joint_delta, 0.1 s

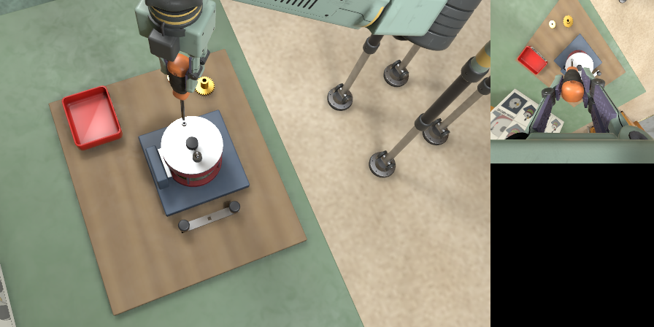R joints -36 122 86 57 -115 -109 -66, 809 32 1091, 1 0 -100, -64 77 -1, 31. Torso joints 589. Base. Camera 941 377 1752, -21 -25 -95, -88 48 7

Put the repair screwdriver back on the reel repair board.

R470502462540512507624469 B500500500
